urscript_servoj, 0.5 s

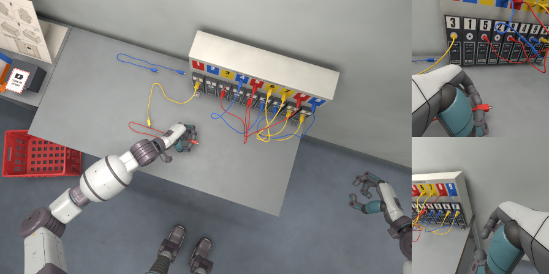R joints 39 71 -35 97 99 -49 19, 651 -403 263, -9 59 -80, 100 5 -7, 13, tips 24 35 133, 26 82 135, 9 55 93. L joints 12 43 -25 107 40 -40 51, 597 193 32, 9 -59 -80, -99 -15 0, 1, tips 25 -40 133, 27 -70 135, 9 -54 83. Torso joints 567. Base. Camera 463 57 1286, 14 7 -99, 43 -90 -1
servoj([0.6842, 1.2349, -0.6162, 1.6888, 1.7242, -0.8575, 0.3296]) # right
rq_move(227) # right
set_thumb([0.024, 0.035, 0.133]) # right
set_index([0.026, 0.082, 0.135]) # right
set_middle([0.009, 0.055, 0.093]) # right
servoj([0.2040, 0.7451, -0.4414, 1.8711, 0.6990, -0.7052, 0.8929]) # left
rq_move(252) # left
set_thumb([0.025, -0.040, 0.133]) # left
set_index([0.027, -0.070, 0.135]) # left
set_middle([0.009, -0.054, 0.083]) # left
set_torso([0.567])
set_base([0.000, 0.000, 0.0000])

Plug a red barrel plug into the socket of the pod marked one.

set_index([0.025, 0.083, 0.135]) # right
set_middle([0.008, 0.054, 0.093]) # right
servoj([0.1847, 0.7286, -0.3848, 1.9056, 0.6767, -0.7758, 0.9983]) # left
rq_move(255) # left
set_thumb([0.026, -0.047, 0.130]) # left
set_index([0.028, -0.063, 0.132]) # left
set_middle([0.009, -0.056, 0.081]) # left
set_base([0.000, 0.000, 0.0003])
